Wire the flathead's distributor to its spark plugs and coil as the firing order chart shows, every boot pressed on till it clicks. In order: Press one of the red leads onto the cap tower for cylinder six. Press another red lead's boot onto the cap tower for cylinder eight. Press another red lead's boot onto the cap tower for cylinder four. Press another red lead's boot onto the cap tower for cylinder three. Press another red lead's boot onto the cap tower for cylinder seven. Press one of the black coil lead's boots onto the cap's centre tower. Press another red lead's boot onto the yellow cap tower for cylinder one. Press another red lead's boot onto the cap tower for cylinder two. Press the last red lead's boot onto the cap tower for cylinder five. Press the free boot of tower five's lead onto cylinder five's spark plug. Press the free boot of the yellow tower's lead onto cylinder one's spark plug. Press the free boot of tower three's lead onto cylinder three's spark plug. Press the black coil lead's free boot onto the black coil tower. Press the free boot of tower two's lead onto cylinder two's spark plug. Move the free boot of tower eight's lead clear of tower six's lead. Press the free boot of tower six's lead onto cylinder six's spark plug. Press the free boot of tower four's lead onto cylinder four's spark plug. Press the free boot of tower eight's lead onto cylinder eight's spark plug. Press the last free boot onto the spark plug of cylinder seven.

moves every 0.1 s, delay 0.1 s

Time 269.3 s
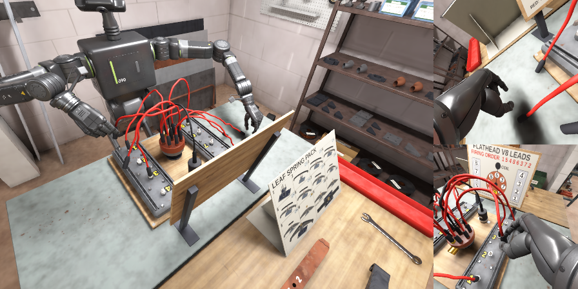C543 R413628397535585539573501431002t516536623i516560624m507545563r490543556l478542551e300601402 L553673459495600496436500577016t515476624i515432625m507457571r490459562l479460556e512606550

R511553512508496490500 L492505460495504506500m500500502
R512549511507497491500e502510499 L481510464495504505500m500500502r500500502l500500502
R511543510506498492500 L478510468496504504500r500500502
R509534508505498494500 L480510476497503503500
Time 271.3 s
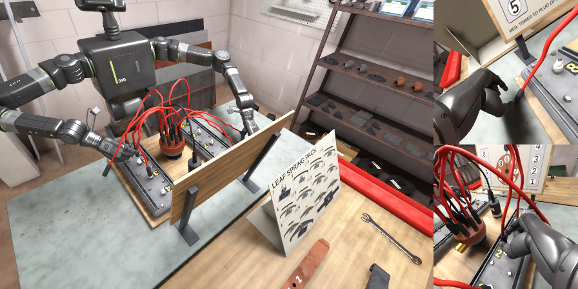C543 R421656404545572552577498436002t516535623i516560624m507545563r490543556l478542551e303609401 L543679438485598489442500581017t515476624i515431625m507457574r490459566l479461560e511612535

hold
hold
Rt503530485i507467482
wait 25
R499504501 L495502498499501501500
R499508501 L490506495
R499510501 L488508493499501501500
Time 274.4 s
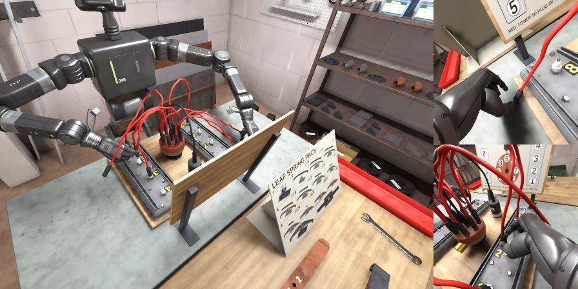C543 R421658404545572552577499436002t516535623i516560624m507545563r490543556l478542551e303610401 L541681437484598488443501582017t515476624i515431625m507457574r490459566l479461560e511613534

R499509501 L489507494500501501500
R498509502 L491505495
R498508502 L492504496t500498500i500503500
R498507502t502530486 L494503498t500496500i500505500
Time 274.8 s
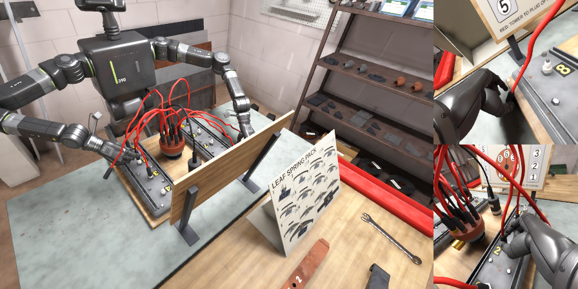C543 R420662404546572552577498436002t516535623i516560624m507545563r490543556l478542551e303611401 L538684434483598489443500582016t515476624i515431625m507457574r490459566l479461560e510614532

R498509502 Lt500496500
R498508502 Li500503499
Lt501487497i502513496m500500498r500500498l500499498
Lt500499500i500501500m499500500r500500501l500499500
